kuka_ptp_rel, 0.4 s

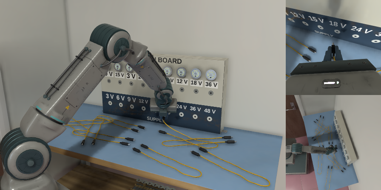R joints 17 40 18 94 41 22 -76, 726 41 71, 52 37 -77, 57 -82 -1, 11. Torso joints 430. Base. Camera -253 -696 545, 72 63 -29, 66 -75 -2

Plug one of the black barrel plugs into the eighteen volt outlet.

PTP_REL {A1 -9.88, A2 -3.96, A3 -8.33, A4 5.45, A5 3.71, A6 -10.77, A7 14.68}
GRIP(0.0)
